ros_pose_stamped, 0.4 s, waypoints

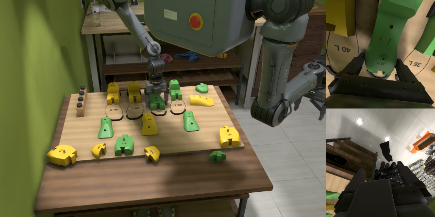R 425 -277 162, 0 0 -100, 0 -100 0, 94. L 181 374 39, 0 0 -100, 79 -61 0, 88. Base. Camera -768 -568 892, 61 57 -55, 68 -73 -1
right_pose: {position: {x: 0.4246, y: -0.2770, z: 0.1623}, orientation: {x: 1.000, y: 0.000, z: 0.000, w: 0.000}}
right_gripper: {position: 0.0940}
left_pose: {position: {x: 0.1810, y: 0.3740, z: 0.0395}, orientation: {x: 0.897, y: 0.443, z: 0.000, w: 0.001}}
left_gripper: {position: 0.0878}
base: {forward: 0.0000, left: 0.0000, turn_left: 0.000}

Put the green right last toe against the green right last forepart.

right_pose: {position: {x: 0.4247, y: -0.2765, z: 0.1623}, orientation: {x: 1.000, y: 0.000, z: 0.000, w: 0.000}}
left_pose: {position: {x: 0.2224, y: 0.3642, z: 0.1025}, orientation: {x: 0.897, y: 0.443, z: 0.001, w: 0.001}}
base: {forward: 0.0000, left: -0.0001, turn_left: 0.000}
